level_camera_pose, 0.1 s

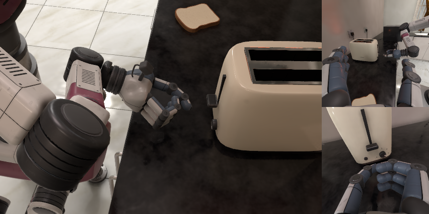R 70 641 553, 94 32 -15, -19 10 -98, 0, tips 0 0 145, 23 11 109, 0 11 108, -23 11 109. L 77 440 915, 22 7 -97, -97 10 -21, 126, tips 0 76 145, 23 -74 147, 0 -74 147, -23 -74 147. Camera 1488, 2 76 65, 100 -3 0
R518660388594532485481510402000t500500500i500500500m500500500r500500500 L519610479522507403403510479126t500500500i500500500m500500500r500500500

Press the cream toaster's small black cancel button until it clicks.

R521664393593533482477512403000
